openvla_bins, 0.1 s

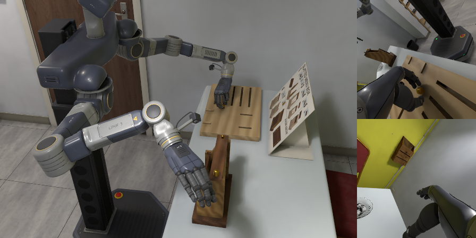R 54 192 949, 24 94 23, 45 10 -89, 96, tips 15 -12 123, 21 106 124, 4 106 125, -13 107 122, -28 104 102. L 230 -74 1876, 23 87 43, 59 -48 65, 26, tips 15 -25 124, 24 -65 126, 6 -66 125, -10 -40 66, -21 -39 59. Base. Camera 1084, -3 -81 -58

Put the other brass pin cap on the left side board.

128 128 128 128 128 128 255 128 128 128 128 128 128 128 128 128 128 128 128 128 128 128 128 128 128 128 128 128 47 128 128 128 128 129 128 128 129 128 128 128 128 128 128 128 128 128 128
